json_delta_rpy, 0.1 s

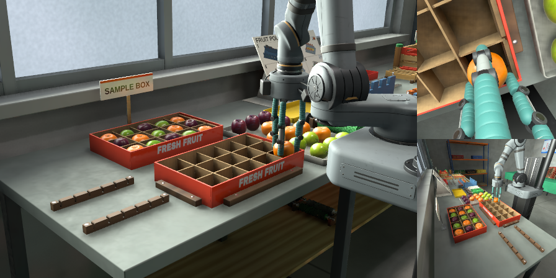R 365 22 63, 0 1 -100, 37 -93 -1, 53. Base. Camera -337 1021 497, 66 -67 -33, -71 -71 1

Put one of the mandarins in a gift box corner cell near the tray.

{"arm": {"position": {"x": 0.1, "y": 0.2, "z": -0.5}, "grip": 0.40}}
